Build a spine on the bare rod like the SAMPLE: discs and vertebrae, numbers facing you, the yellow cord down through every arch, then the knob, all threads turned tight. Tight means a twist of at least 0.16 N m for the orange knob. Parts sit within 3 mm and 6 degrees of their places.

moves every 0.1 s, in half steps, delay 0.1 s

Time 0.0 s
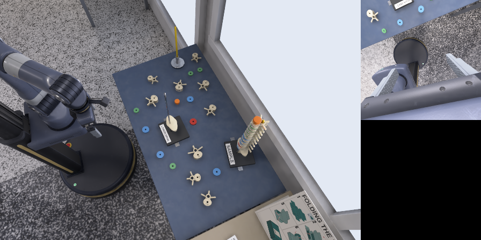C565 R413707340500600500534500406110e339646381

hold
R506510499500496498500
R514528498501490496460
R527554496503484492460
R541578497506476487460
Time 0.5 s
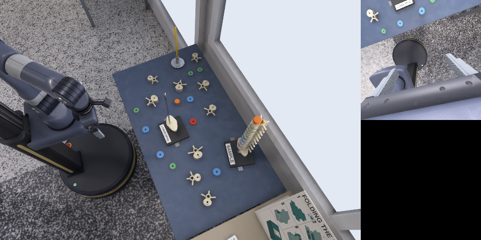C565 R415711340502600501539500408105e340646380

R549592496508470485460
R550598494508468485500
R550598494509468483500
R550598494511468484500
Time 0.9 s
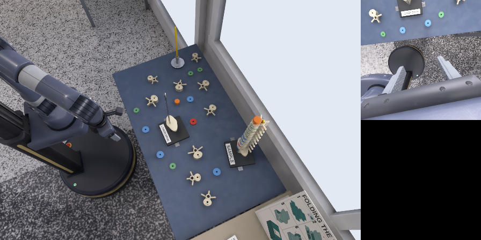C565 R426731339511599509558501418069e348647376

R550598494513468484500
R550598494515468484500
R547598496515470484500
R547596496517470484500
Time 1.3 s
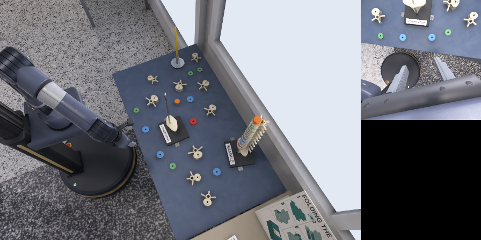C565 R436752338518596522575501434060e362652366

R547598496519470485500
R546596493519470485500
R543594495520470487500
R545594497520472489500
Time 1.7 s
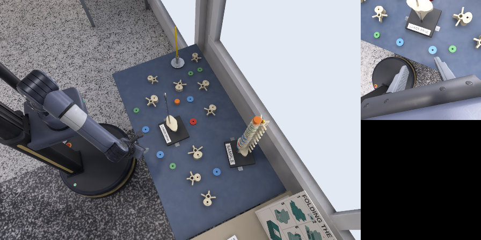C565 R446773337521589540588501453060e379663352

R545598497522472489500
R543596499522472489500
R536588500522476491500
R530576503517480495500
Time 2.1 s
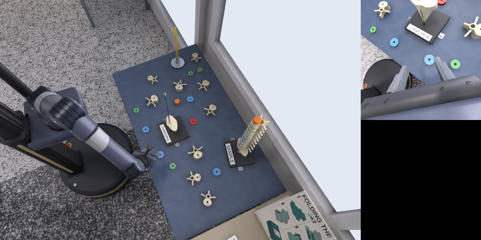C565 R456795337516580558596500473060e395685339

R520558503513486496500
R513542506507492497500
R505524505502498498500
hold
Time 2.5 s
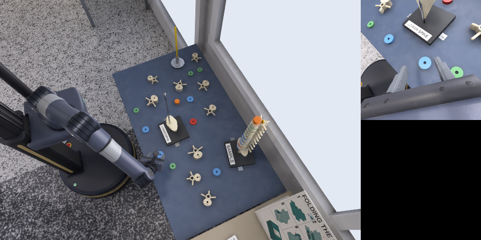C565 R460806338512574566598500482060e403702334

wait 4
R498498502
hold
hold
R500500502
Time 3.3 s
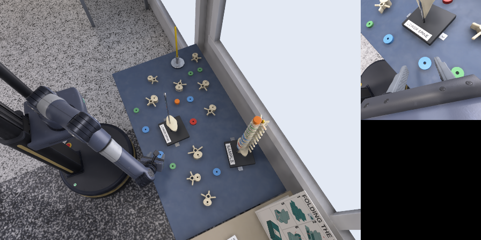C565 R460807338512574566598500482060e404703334

R503512509
R505528517
R506542523
R508546526
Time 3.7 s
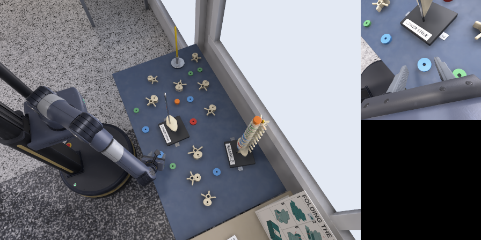C565 R461811341512574566598500482060e405705334

R506548523
R503542517
R501532508
R499522504
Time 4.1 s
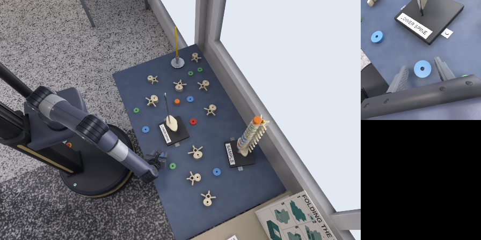C565 R462821345512574566598500482060e408712335

R500510502
hold
hold
R498498502502500500460
R498498500502500500460
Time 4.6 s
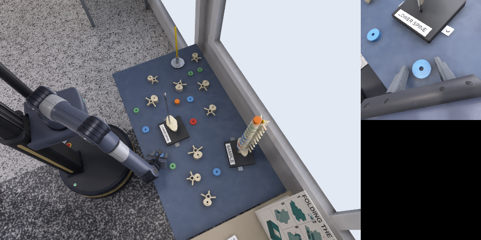C565 R462823345512574566598500482060e409714335

R498500500500500500460
R498498500500500500460
R500498502500500500490
R500500502500500500490
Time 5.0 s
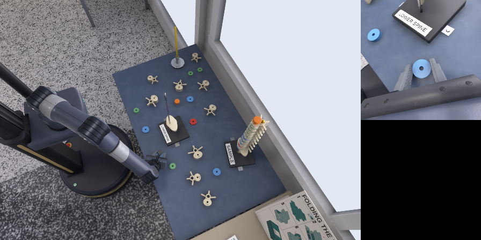C565 R462823345512574566598501482040e409715335

R500500502500500498490
R498498500
hold
hold
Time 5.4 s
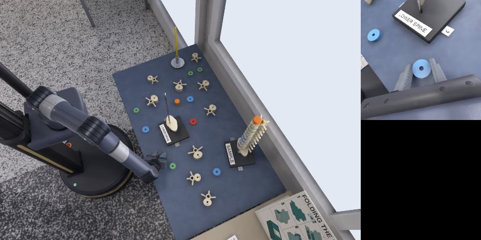C565 R462823345512574567598500482040e409715335

hold
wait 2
R500478502
R499454504
R501426506
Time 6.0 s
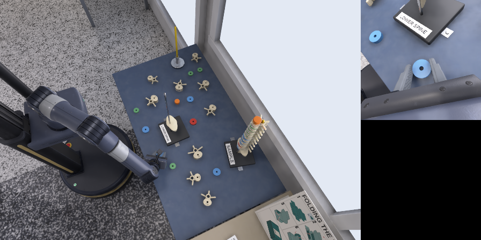C565 R462820345512574567598500482040e409713335

R502404511
R504390515
R505388517
R505388517
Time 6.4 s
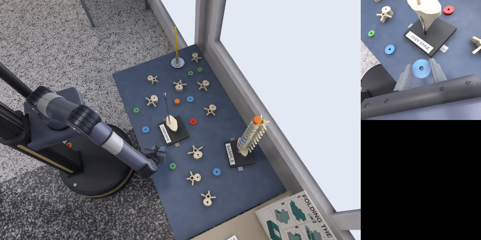C565 R463800347513574566598500482040e405699339

R505388519
R505388521
R507390519
R507388519
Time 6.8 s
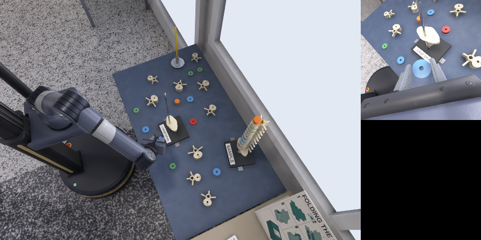C565 R465776351512574566598500482040e399684346

R507392519500500500500
R507388521
R506392523
R508392526
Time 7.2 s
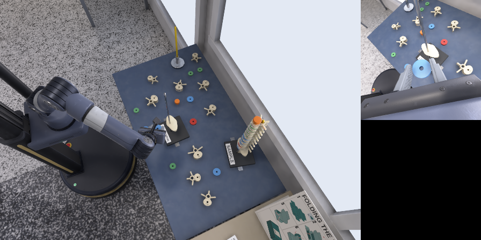C565 R466752356512574566598500482040e392673352

R510392528
R513392531
R515394535
R519402546
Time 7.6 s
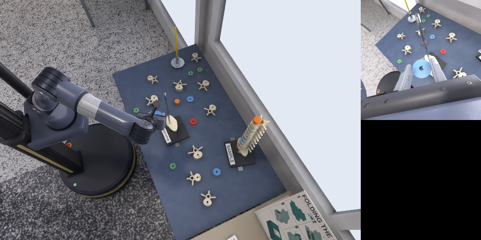C565 R469729362512574566598500482040e387667358

R523410556
R528430563
R529452561502500500500
R521480548
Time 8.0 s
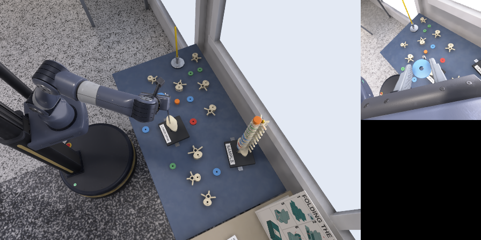C565 R475712374512574566598500482040e387665363

R511498530
R504504513
hold
hold
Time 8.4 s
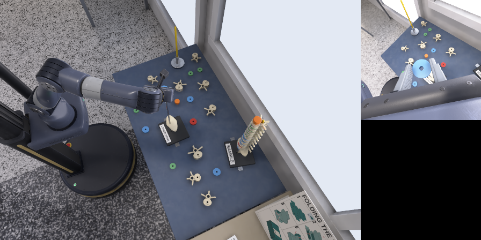C565 R477711380512574567598501482040e389666366

R498498500
R498500500
R500508500
R500518500
R500522500
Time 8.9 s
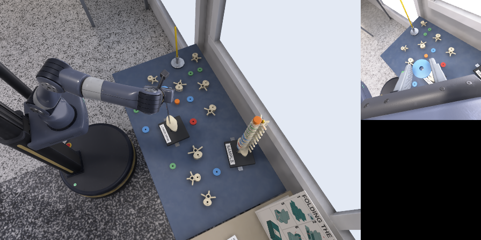C565 R477712380512574567598500482040e389666366

R498524500
R498538500
R498552500
R498568500
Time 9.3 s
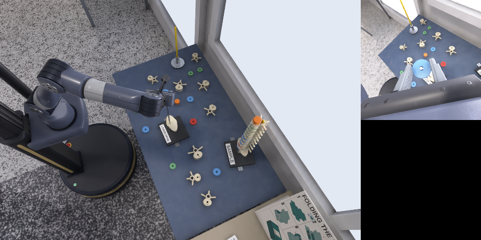C565 R478720380512574567598500482040e390666366

R498574500
R498578500
R498580500
R498580500
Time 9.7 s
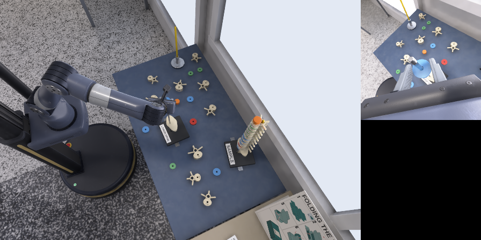C565 R478736380512574567598501482040e392669365

R498580500
R498578500
R498578500
R498578500
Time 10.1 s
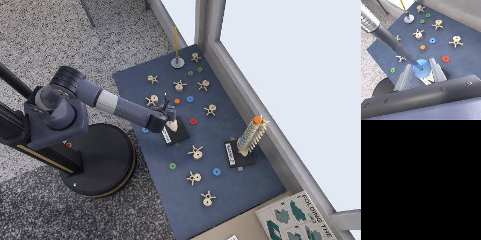C565 R478754379512574567598501482040e397673363

R498578500
R498578500
R498580500
R498580500
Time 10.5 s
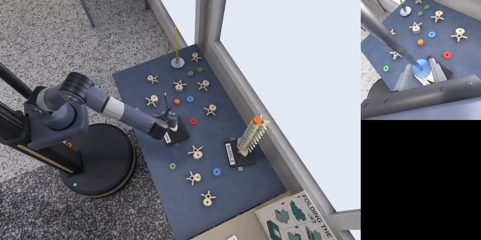C565 R477771379512574567598501482040e402680361

R498576502
R498564502
R498554500
R498540500
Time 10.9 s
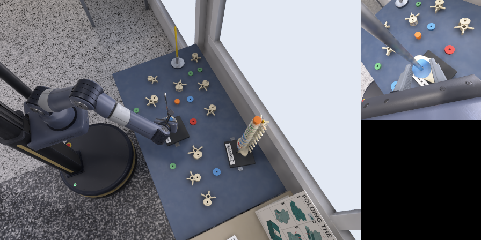C565 R477787380512574567598501482040e408688360

R498526500500500498500
R498512500
hold
hold
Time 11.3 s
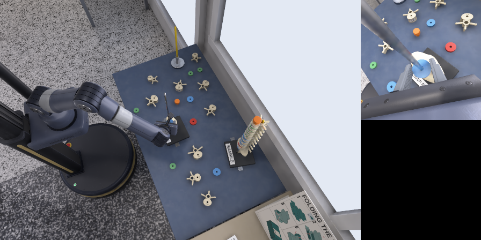C565 R477792380512573567598500482040e410692359

R498498500500500500514
R498496500
R497484491
R497470479500502500500
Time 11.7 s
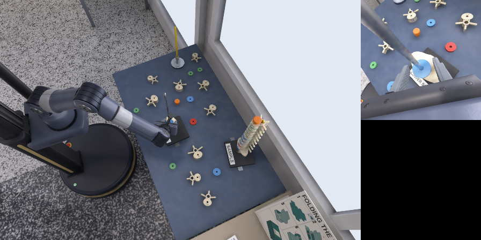C565 R477792379512573567598500482054e410692359

R508464453498514500500
R520472428498528500540
R538494415500542500540
R555516414500554500538
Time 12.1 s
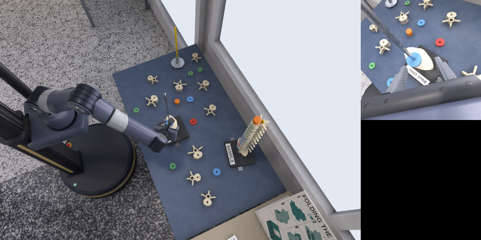C565 R481786367522574564595500468067e407688355

R563532423500560500500
R564540431500562500500
R567546440498562500500
R565552450498558500500
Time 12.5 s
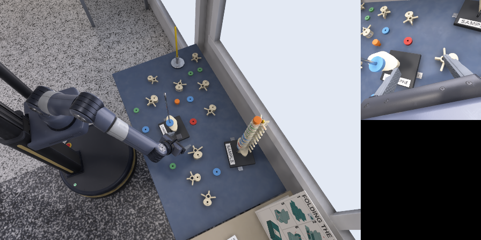C565 R494793351546574549572501431100e408694350

R557554463500550500500
R547550473500540500500
R531538487498526500500
R517528497498514500500
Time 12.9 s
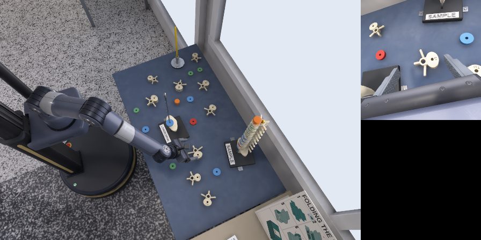C565 R506804344559575531545501411100e412702350

R508514501
hold
hold
hold
R505512505
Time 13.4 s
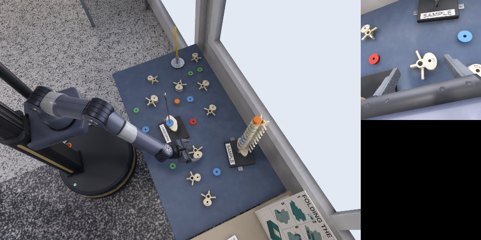C565 R508807344560575528542500409100e414706351

R513526508
R520540511
R521544509
R517544509500502498500
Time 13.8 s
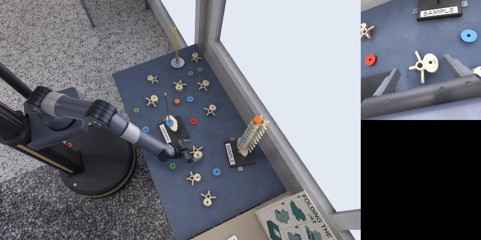C565 R510812345560575528542500409100e416711351

R511538506
R506528503
R502520500
hold
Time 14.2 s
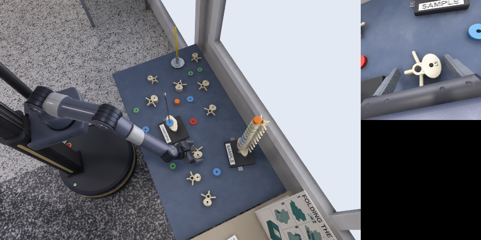C565 R513821346561574528541500409100e419720352

hold
hold
R498498502500500500460
R498498502500500500460
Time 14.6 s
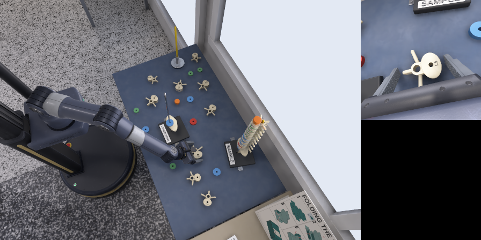C565 R514822346561574528541500409100e419721352

R498498500500500500460
R498498500500500500460
R498498500500500500460
R498498502498500500490
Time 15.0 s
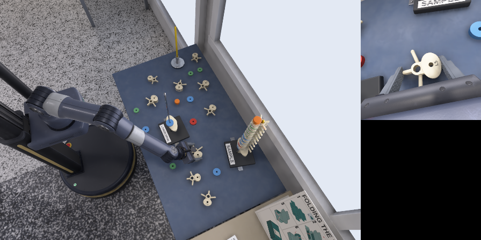C565 R514822346561574528541500409080e419721352

R498498502498500500490
R498498502500500500490
R498498500
hold
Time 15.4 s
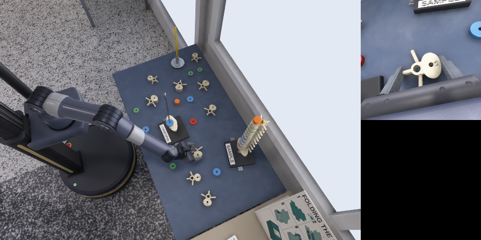C565 R513822347561575527541500409079e419721352

hold
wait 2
R498478500
R496456499500502500500
R494426501500508502500
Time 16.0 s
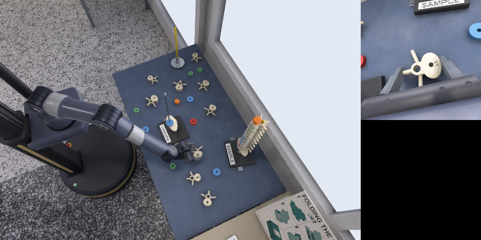C565 R514820346561574527541500409079e419720352

R489406502497514504500
R486392502497518506500
R482394501499520508500
R482392501499524508500
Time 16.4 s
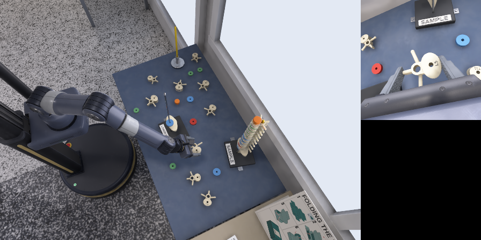C565 R511800347561577519531500405079e415703355

R481392503499526508500
R481394503499526506500
R479392503499528506500
R477392504499530506500
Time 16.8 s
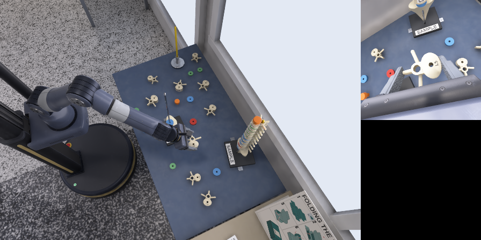C565 R508777347560580507512500401079e406684361

R476392508499532506500
R476394510499532504500
R477394515499534504500
R477394519502538502500
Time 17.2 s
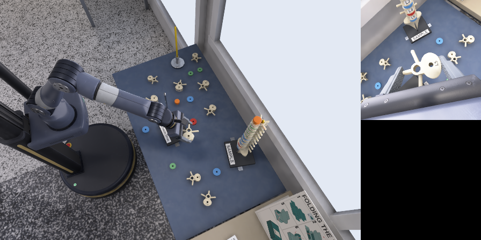C565 R503754349557582493489500401079e396671368

R476398524502540502500
R475398530500542500500
R474402538498546498500
R470410548497552495500
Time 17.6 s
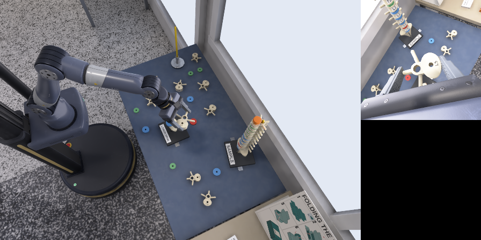C565 R498732354552582477460500409079e387662376

R469416556497556495500
R463426563495558493500
R458436570493560493500
R459450566491554494500
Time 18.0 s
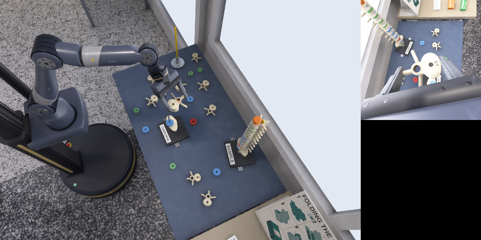C565 R490715367541579454426500433079e382659385

R462466559490546496500
R471488540494532497500
R482504525496520497500
R490506511498510500500
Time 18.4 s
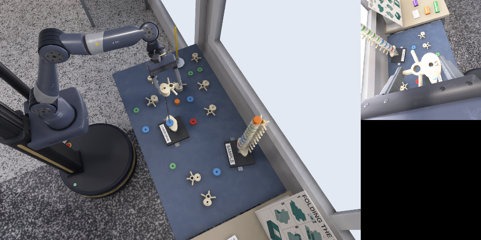C565 R483709377528574439409500458079e384661394

hold
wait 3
R498500498
hold
R498500498
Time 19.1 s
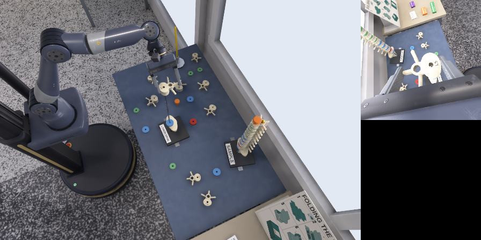C565 R483710378526574438408499460079e385662395

hold
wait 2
R496510497
R497520495502502500500
R497524495
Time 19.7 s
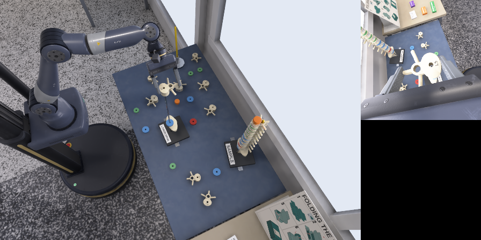C565 R483712378526574438408499460079e385662395

R498528498
R498544500
R498562500
R498576500
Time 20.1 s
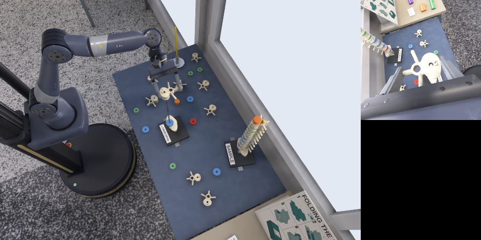C565 R483720378526575439408499461079e386662395

R498580500
R498584500
R498584500
R498586500
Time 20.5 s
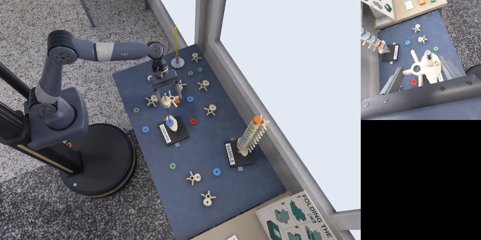C565 R483738378526575439408499461079e389665396

R498582498
R498584498
R498582500
R498582500
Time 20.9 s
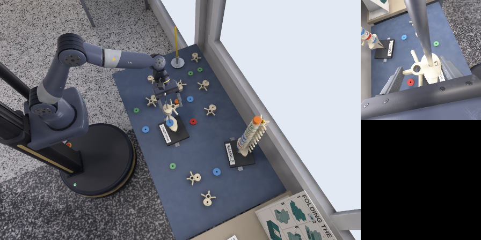C565 R483757378526575439408499461079e395670397

R498584500
R498584500
R498580500
R498572500
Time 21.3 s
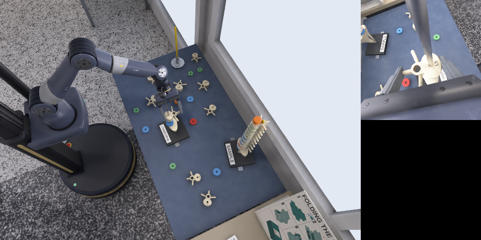C565 R483775378525575439408499461079e402677398

R498560500
R498544500
R498528498
R498512498
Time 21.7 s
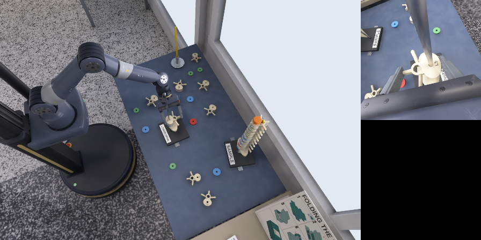C565 R483788378526575439408499461079e408684400

R498504500
hold
hold
R498500500500500500515
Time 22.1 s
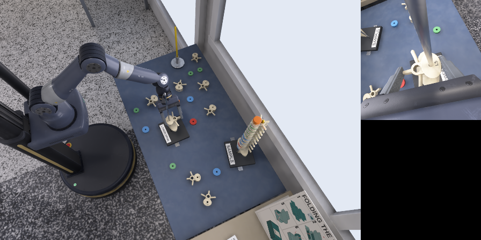C565 R483789378526575439408499461079e408686400

hold
hold
hold
R498494500
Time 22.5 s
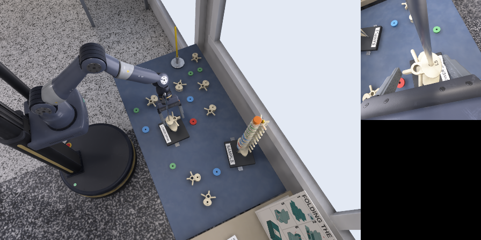C565 R483789378526574438408499461094e408686400

R495480507
R489464516500496500500
R477446529504484501500
R468438537508470503500
